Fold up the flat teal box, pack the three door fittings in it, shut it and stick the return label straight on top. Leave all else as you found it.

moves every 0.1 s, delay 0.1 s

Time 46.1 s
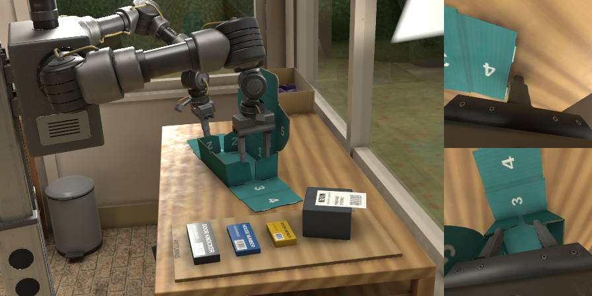C522 R513654610500600500407500464063e505561555 L477673707513599505464500593000e429569734

hold
hold
hold
L502501501
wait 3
L504501494
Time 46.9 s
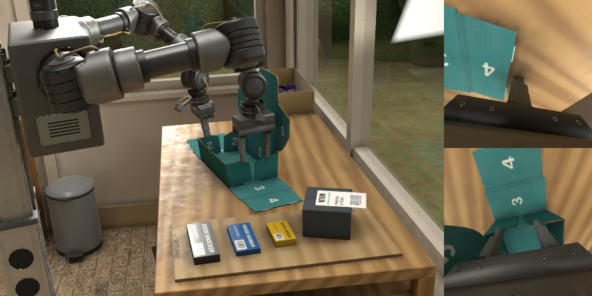C522 R513654610500600500407500464063e505561555 L477672707513599505464500593000e428569734

L506500489
L506493489
L505485493
L504479495
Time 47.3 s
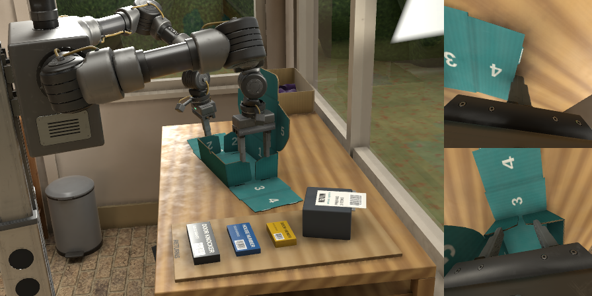C522 R513654610500600500407500464063e505561555 L478671704513599505463500593000e430569733

L505477493500500500500
L506475491
L507474488500500499500
L509472484501500498500
